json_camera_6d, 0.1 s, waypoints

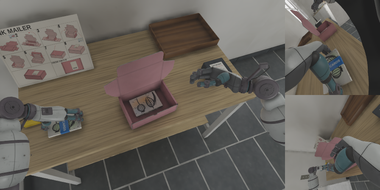R 223 -57 731, -95 22 -23, -31 -51 80, 30, tips 21 33 153, 30 83 154, 6 84 154. L -372 133 857, -2 43 90, -94 29 -16, 119, tips 22 25 145, 30 -138 149, 6 -138 151. Base. Camera 1658, 1 -50 -87
{"right": {"position": [0.223, -0.057, 0.731], "rotation": [-0.063, -0.833, -0.549, -0.314, -0.506, 0.803], "gripper": 0.030, "thumb": [0.021, 0.033, 0.153], "index": [0.030, 0.083, 0.154], "middle": [0.006, 0.084, 0.154]}, "left": {"position": [-0.372, 0.133, 0.857], "rotation": [0.327, 0.856, -0.400, -0.945, 0.288, -0.155], "gripper": 0.119, "thumb": [0.022, 0.025, 0.145], "index": [0.030, -0.138, 0.149], "middle": [0.006, -0.138, 0.151]}, "base": [0.000, 0.000, 0.000]}

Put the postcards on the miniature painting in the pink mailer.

{"right": {"position": [0.223, -0.057, 0.731], "rotation": [-0.065, -0.830, -0.554, -0.318, -0.509, 0.800], "gripper": 0.031, "thumb": [0.021, 0.034, 0.153], "index": [0.030, 0.084, 0.154], "middle": [0.006, 0.084, 0.154]}, "left": {"position": [-0.352, 0.134, 0.848], "rotation": [0.327, 0.856, -0.400, -0.945, 0.288, -0.155], "gripper": 0.119, "thumb": [0.020, 0.023, 0.145], "index": [0.030, -0.128, 0.153], "middle": [0.006, -0.133, 0.152]}, "base": [0.001, 0.000, -0.001]}
